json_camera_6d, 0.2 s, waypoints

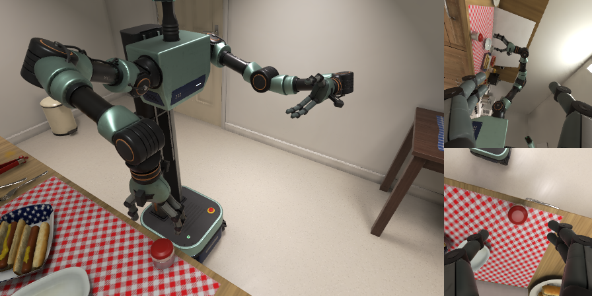R -158 176 634, -2 80 59, 97 16 -19, 99, tips 0 -58 146, 12 57 147, -12 58 147. L 240 -154 806, -79 32 -51, 20 -66 -72, 105, tips 0 62 145, 12 -61 147, -12 -61 147. Camera 688, 1 -80 -59
{"right": {"position": [-0.158, 0.176, 0.634], "rotation": [0.250, -0.573, 0.781, 0.968, 0.161, -0.192], "gripper": 0.099, "thumb": [0.000, -0.058, 0.146], "index": [0.012, 0.057, 0.147], "middle": [-0.012, 0.058, 0.147]}, "left": {"position": [0.240, -0.154, 0.806], "rotation": [0.574, 0.676, -0.461, 0.199, -0.662, -0.723], "gripper": 0.105, "thumb": [0.000, 0.062, 0.145], "index": [0.012, -0.061, 0.147], "middle": [-0.012, -0.061, 0.147]}}

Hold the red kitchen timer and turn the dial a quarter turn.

{"right": {"position": [-0.158, 0.173, 0.632], "rotation": [0.249, -0.573, 0.780, 0.968, 0.161, -0.190], "gripper": 0.099, "thumb": [0.000, -0.059, 0.146], "index": [0.012, 0.058, 0.147], "middle": [-0.012, 0.058, 0.147]}, "left": {"position": [0.240, -0.153, 0.805], "rotation": [0.575, 0.676, -0.461, 0.199, -0.662, -0.723], "gripper": 0.106, "thumb": [0.000, 0.062, 0.145], "index": [0.012, -0.061, 0.147], "middle": [-0.012, -0.061, 0.147]}}
